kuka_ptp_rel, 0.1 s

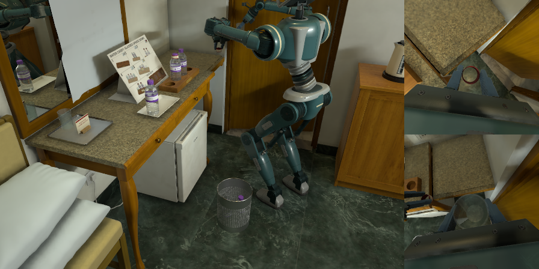R joints 98 44 -88 88 85 -60 16, 621 -168 995, 54 32 -78, 52 -86 1, 60. L joints 100 23 -105 84 80 -57 45, 601 44 901, 45 -20 -87, -39 -92 1, 39. Torso joints 308. Base. Camera -1047 1557 1580, 66 -54 -53, -64 -77 0

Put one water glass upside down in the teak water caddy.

R: GRIP(51.9)
L: PTP_REL {A1 1.03, A2 3.21, A3 0.73, A4 1.18, A5 1.00, A6 -1.32, A7 -2.19}
L: GRIP(34.7)
